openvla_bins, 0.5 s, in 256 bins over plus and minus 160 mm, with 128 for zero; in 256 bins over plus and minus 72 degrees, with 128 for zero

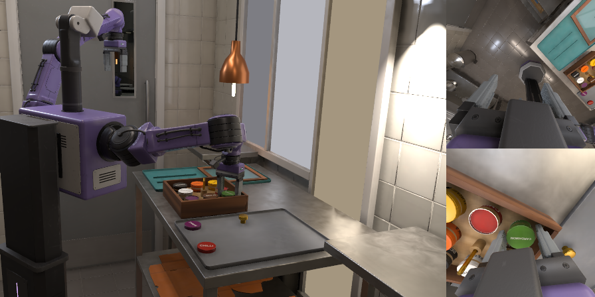R 22 171 1542, -4 98 22, 85 14 -50, 63. L -477 -353 1849, -4 97 22, 82 16 -55, 94. Base. Camera 561, 4 -97 -22

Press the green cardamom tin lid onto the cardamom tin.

129 110 124 128 128 128 171 128 128 128 128 128 128 255 128 128 128
